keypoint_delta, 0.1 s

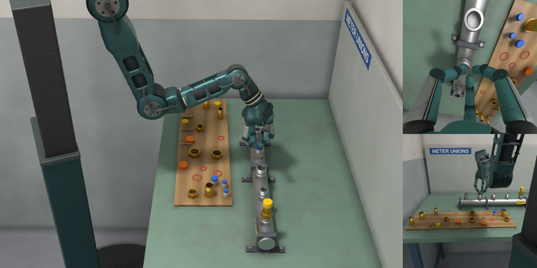R 173 1012 1315, 0 100 0, -95 0 31, 12, tips 0 -15 153, 11 7 152, -13 7 152. Base. Camera 1960, 0 60 80, 100 0 0

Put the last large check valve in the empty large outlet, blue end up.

R474506487514500487486500513t500492500i509505501m492504500 B500500500
